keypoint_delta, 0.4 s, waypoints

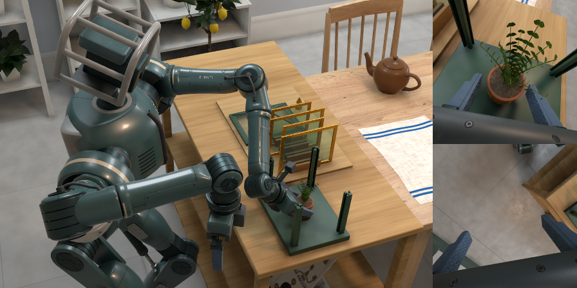R 14 986 811, 0 100 0, 19 0 98, 110. L 247 1253 1175, 65 69 33, 44 1 -90, 70. Base. Camera 1321, 0 66 75, 100 0 0

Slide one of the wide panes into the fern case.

R500500500 L443431475494506495496507496 B500500500
